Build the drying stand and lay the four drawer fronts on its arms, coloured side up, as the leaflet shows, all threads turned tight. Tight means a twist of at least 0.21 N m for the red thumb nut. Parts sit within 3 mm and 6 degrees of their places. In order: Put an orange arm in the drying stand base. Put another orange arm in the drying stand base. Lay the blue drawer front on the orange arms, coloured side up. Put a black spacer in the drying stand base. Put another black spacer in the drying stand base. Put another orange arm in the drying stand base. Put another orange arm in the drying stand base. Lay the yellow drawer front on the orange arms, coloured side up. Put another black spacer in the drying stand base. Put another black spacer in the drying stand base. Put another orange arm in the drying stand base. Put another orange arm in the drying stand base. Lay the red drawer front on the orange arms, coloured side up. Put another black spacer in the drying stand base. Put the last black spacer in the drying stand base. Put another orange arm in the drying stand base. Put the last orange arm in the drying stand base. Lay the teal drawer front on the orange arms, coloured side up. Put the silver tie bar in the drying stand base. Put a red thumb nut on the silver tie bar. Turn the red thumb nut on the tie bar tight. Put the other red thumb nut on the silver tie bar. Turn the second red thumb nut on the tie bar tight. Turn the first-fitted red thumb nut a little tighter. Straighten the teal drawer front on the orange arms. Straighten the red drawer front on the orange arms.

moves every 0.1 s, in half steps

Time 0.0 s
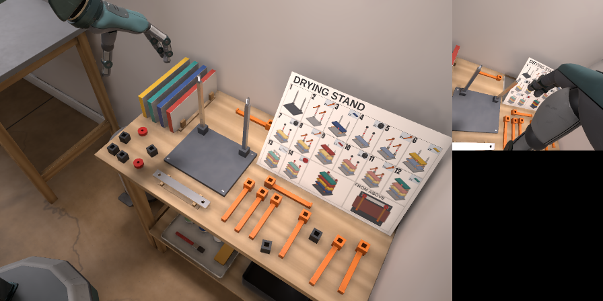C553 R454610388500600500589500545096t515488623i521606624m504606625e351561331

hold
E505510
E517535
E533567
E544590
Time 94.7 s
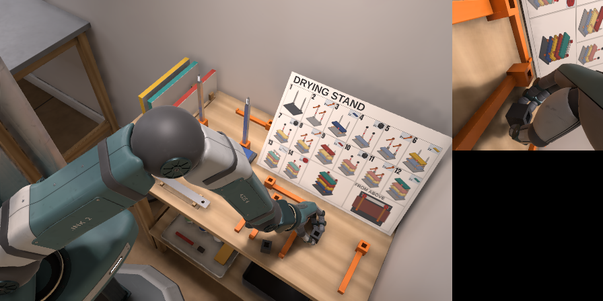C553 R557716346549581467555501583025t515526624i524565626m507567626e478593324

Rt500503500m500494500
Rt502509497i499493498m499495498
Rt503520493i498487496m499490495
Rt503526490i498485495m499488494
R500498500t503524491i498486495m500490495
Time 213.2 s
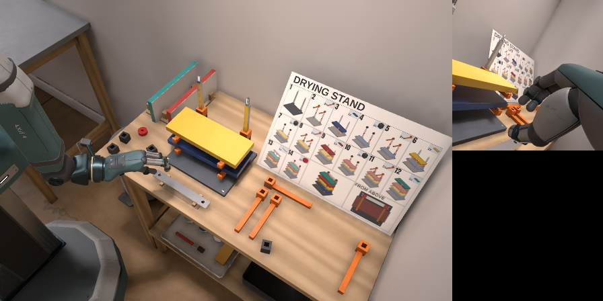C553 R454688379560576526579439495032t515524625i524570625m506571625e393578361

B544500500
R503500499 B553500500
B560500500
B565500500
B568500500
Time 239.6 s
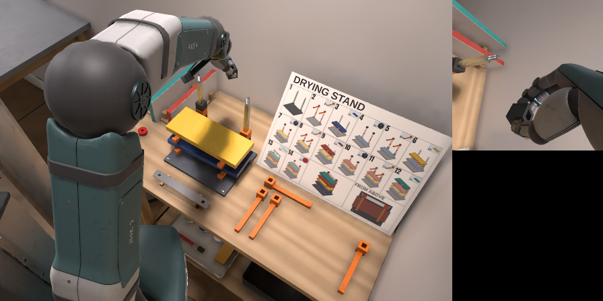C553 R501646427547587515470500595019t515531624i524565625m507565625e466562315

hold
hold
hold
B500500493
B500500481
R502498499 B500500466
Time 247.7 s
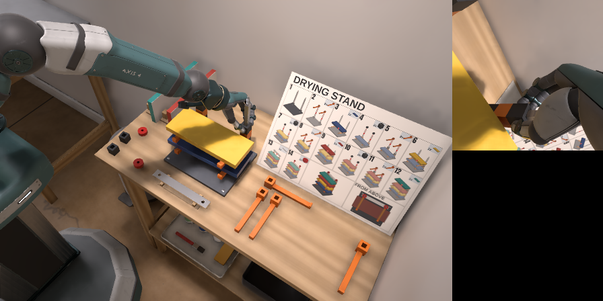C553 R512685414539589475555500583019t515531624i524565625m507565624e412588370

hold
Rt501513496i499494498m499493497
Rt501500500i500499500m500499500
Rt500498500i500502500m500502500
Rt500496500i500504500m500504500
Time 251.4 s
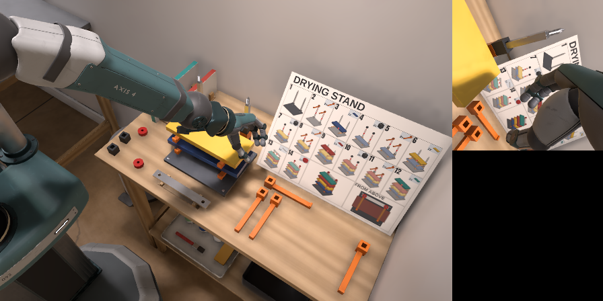C553 R518673381540588474555500584046t515516624i524577625m507577625e420568343

B570500500
B572500500
B572500500
B570500499
B567500499
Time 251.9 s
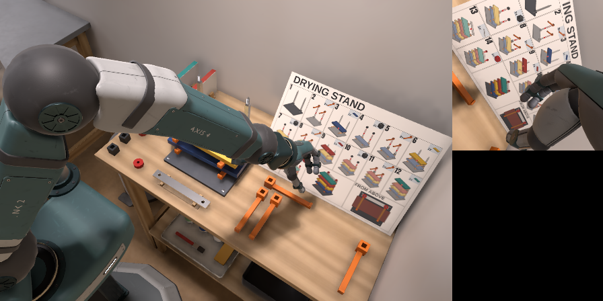C553 R549673360540588474555500584046t515516624i524577625m507577625e450568322

B563500499
B558500500
B550500500
B542500500
B533500500
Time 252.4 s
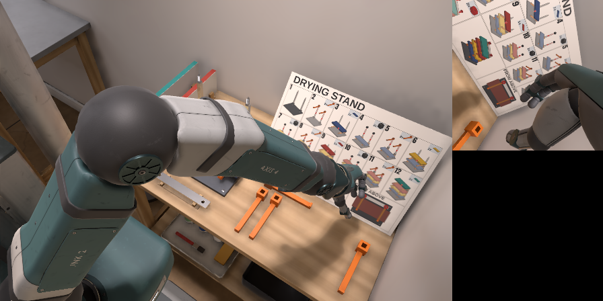C553 R569673345540588474555500584046t515516624i524577625m507577625e473568306

B523500500
B513500500
hold
hold
hold
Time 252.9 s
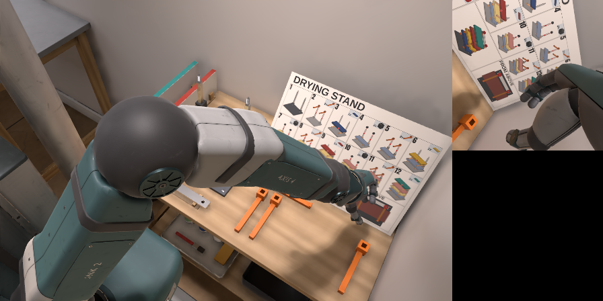C553 R574673342540588474555500584046t515516624i524577625m507577625e479568302

hold
hold
R507526498
R516554495500502500500
R526578491499502498500
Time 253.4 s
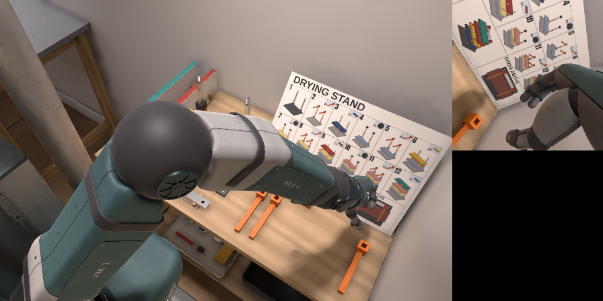C553 R576678341540588473555500583046t515516624i524577625m507577625e482571303

R530584490
R526582491
R523570492498502499500
R517556493
R512542495
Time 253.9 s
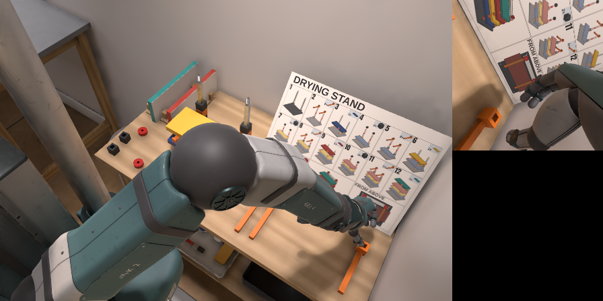C553 R583698339540587471557501582046t515516624i524577625m507577625e494582307

R507524498501500498500
hold
hold
hold
R499522502
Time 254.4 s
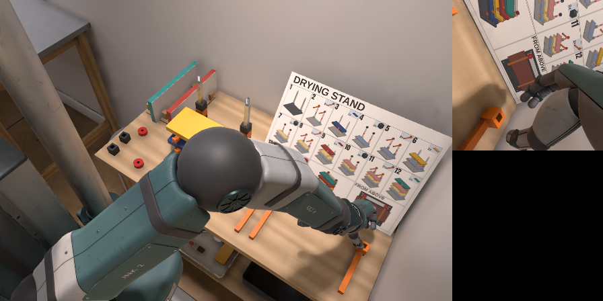C553 R584700339541587472557500582046t515516624i524577625m507577625e496585307

R501546502
R506554500
R509544497
R510534495500502500500
R508526494
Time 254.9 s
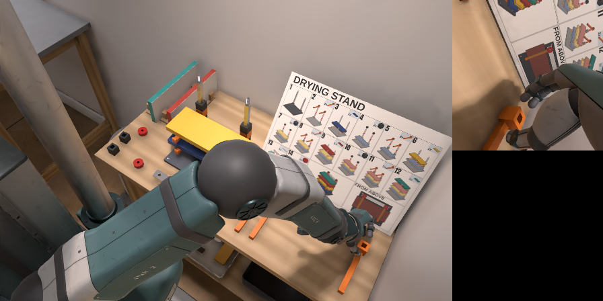C553 R585711338541587471557500582046t515516624i524577625m507577625e501593309

R508520494
R506514495
R503508497
hold
R500500500
hold
Rt500506500i500495500m500495500
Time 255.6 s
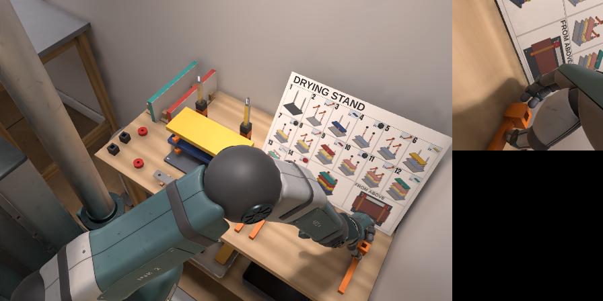C553 R586715338541587471558500582046t515516624i524577625m507577625e503595309

Rt500513500i500488500m500489500
Ri500489500m500489500
Rt500511500i500490500m500489500
Rt501502500i500498500m500499500
Rt502513496i499494498m500496498
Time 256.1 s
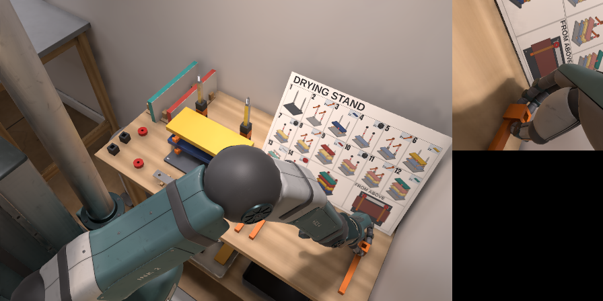C553 R586714338541587471558500582022t515528625i524565626m507565625e503595309

Rt503525490i498489495m499491495
Rt503528488i498486495m499488495
R500498500t503528489i498483495m499486495
R500490500
R500480500
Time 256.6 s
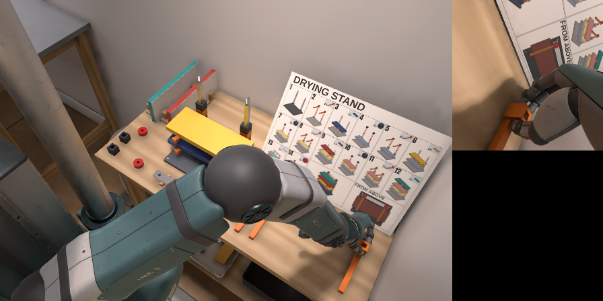C553 R586714338541587471558500582019t515530624i524564625m506565624e503595309

R500470500
R501464498t503527490i497485495m499488495
R499454498t503526490i497486495
R496442499t503525490m500489495
R494420500t503524491i498487495
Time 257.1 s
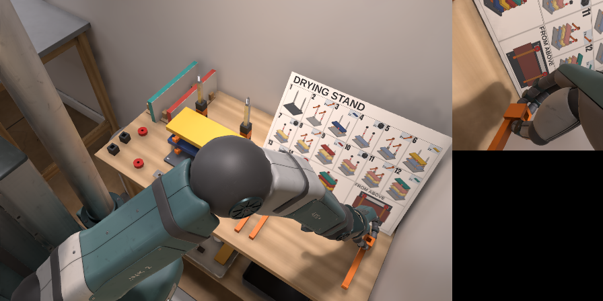C553 R586703338541586471558500582019t515530624i524564625m506564624e499588307

R489404501
R487396500m499490496
R485400500
R488414498t502526490i498486495m499489495
R492432500
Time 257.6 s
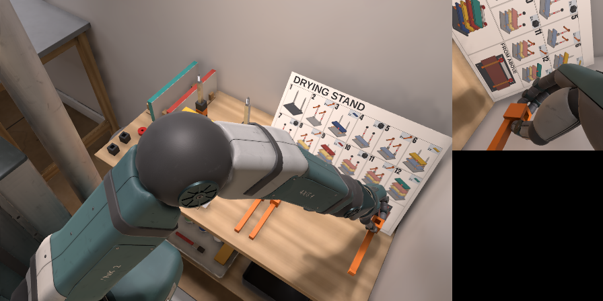C553 R583679338541587472557500582019t515530624i524564625m506564624e486573303

R496462499
R498486499
R501498498
hold
hold
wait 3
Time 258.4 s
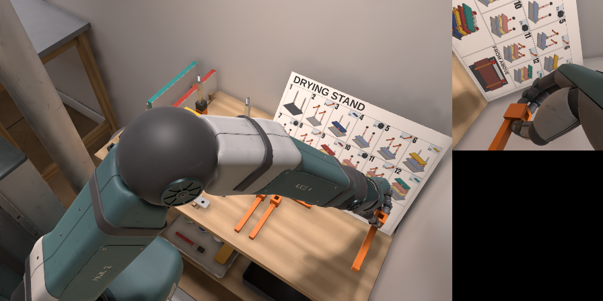C553 R582674338541587471557500582019t515530624i523564625m506565624e483571302

hold
B498500500
B492500500
R500500500 B482500500
B472500500
B463500500
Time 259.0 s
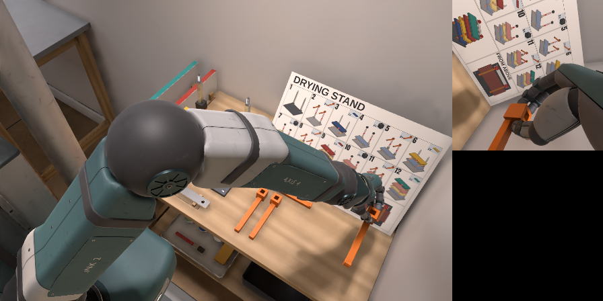C553 R577674341541587471557500582019t515530624i523564625m506565624e478571305

B455500500
B448500500
B441500500
B436500500
B432500500
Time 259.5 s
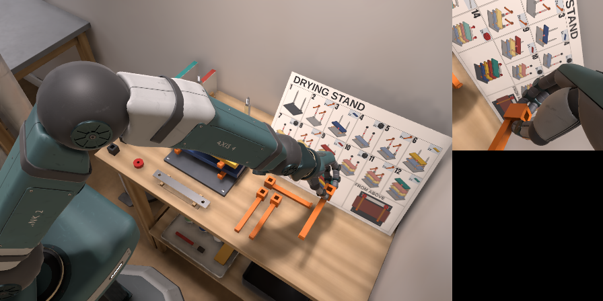C553 R558674355541587472557500582019t515530624i523564625m506565624e455571321

B429500500
B427500500
B427500500
B428500500
B430500500
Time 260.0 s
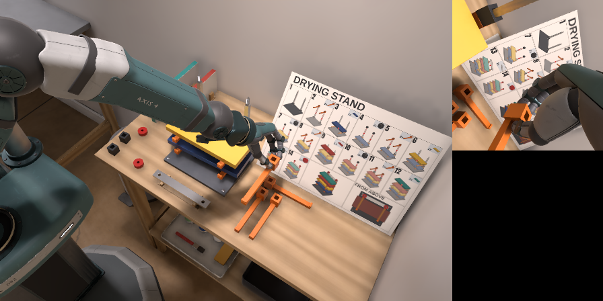C553 R524674378541587471557500582019t515530624i523564625m506565624e425571342

B434500500
B438500500
B445500500
B452500500
B460500500
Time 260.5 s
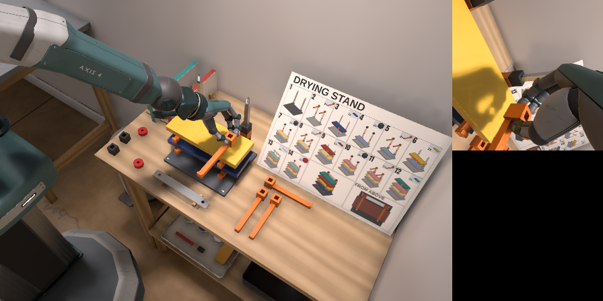C553 R498674396541587471557500582019t515530624i523564625m506565624e400571360

B468500500
B478500500
B488500500
hold
hold
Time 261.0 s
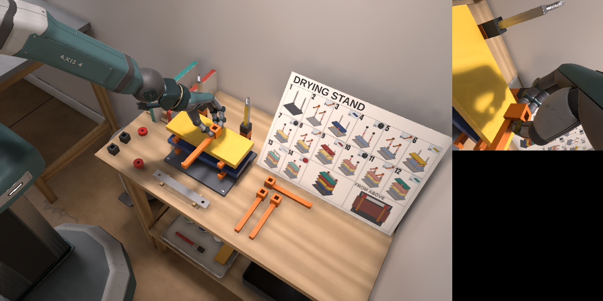C553 R490674402541587471557500582019t515530624i523564625m506565624e391571366

hold
hold
hold
R513474506500500500500
R527446514
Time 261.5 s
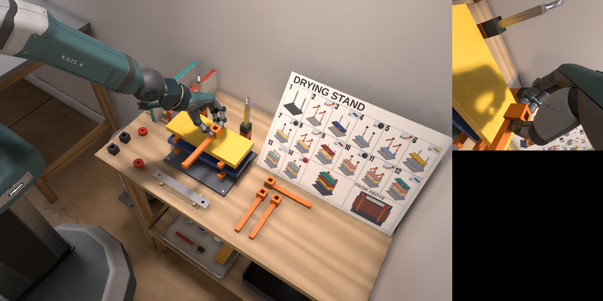C553 R490674402541587471557500582019t515530624i523564625m506565624e391571366

R539420524500498500500
R544412528
R551412530
R555422531500498500500
R551442530
